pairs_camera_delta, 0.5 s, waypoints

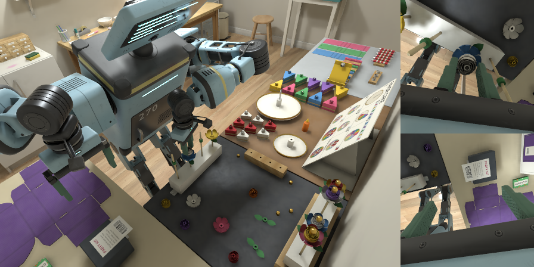R -264 108 577, 7 73 68, -65 56 -52, 110. L -46 55 900, 7 72 68, -42 64 -64, 32. Base. Camera 819, -7 -73 -68

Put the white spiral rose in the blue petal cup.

R: position x=+0 y=+0 z=+0 rotation rx=+0.0 ry=-0.1 rz=+0.0 | L: position x=+0 y=+4 z=+4 grip=-2 | base forward=+0 left=+0 turn_left=+0.0
